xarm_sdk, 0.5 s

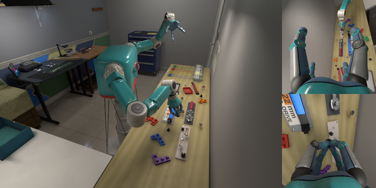R 433 -303 130, 34 -2 -94, 35 -93 14, 3, tips 0 -8 122, 8 0 123, 0 9 123, -10 0 123. L 429 177 546, 20 -89 -42, -97 -24 5, 126, tips 0 73 123, 73 0 123, 0 -73 123, -73 0 123. Base. Camera 275 -1084 745, -8 85 -52, 100 9 -2
right.set_servo_cartesian([432.8, -303.3, 130.2, 171.5, -18.0, 23.4])
right.set_gripper_position(23)
right.move_thumb(0.0, -7.9, 122.2)
right.move_index(8.5, 0.0, 123.4)
right.move_middle(0.0, 9.0, 123.3)
right.move_ring(-10.0, 0.0, 123.2)
left.set_servo_cartesian([428.6, 177.2, 546.0, 173.1, -65.0, -70.0])
left.set_gripper_position(850)
left.move_thumb(0.0, 72.7, 123.1)
left.move_index(72.8, 0.0, 123.1)
left.move_middle(0.0, -72.8, 123.1)
left.move_ring(-72.8, 0.0, 123.1)
base.move(0.0, 0.0, 0.0)

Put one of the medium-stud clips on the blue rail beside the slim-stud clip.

right.set_servo_cartesian([404.2, -220.6, 88.4, 179.6, -1.7, 29.1])
right.set_gripper_position(0)
right.move_thumb(0.0, 11.8, 108.4)
right.move_index(-22.3, 0.0, 98.0)
right.move_middle(0.0, -20.9, 98.4)
right.move_ring(21.0, 0.0, 98.2)
left.set_servo_cartesian([428.8, 177.3, 545.8, 173.0, -65.0, -69.9])
